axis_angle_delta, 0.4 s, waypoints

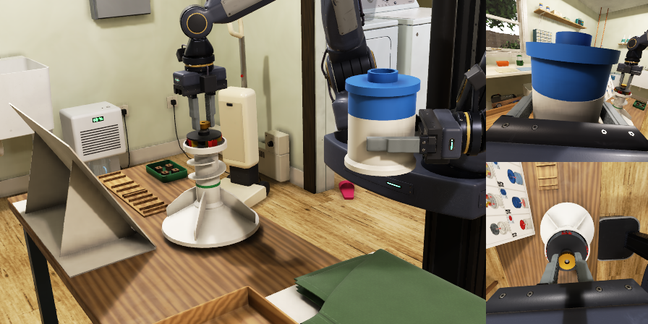R 487 -228 1009, 0 0 -100, -100 -2 0, 27. L 461 269 1091, 73 -68 0, -68 -73 0, 98. Base. Camera 1086 877 1356, -50 -80 -34, -83 55 -5

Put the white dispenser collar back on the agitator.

right position: 0.0 0.0 -0.1; rotation: 0.00 0.00 -1.00 50.8; gripper: 0.0
left position: 0.0 0.0 0.1; rotation: -0.11 -0.84 -0.53 0.1; gripper: 8.8
base: 0.0 0.0 0.0
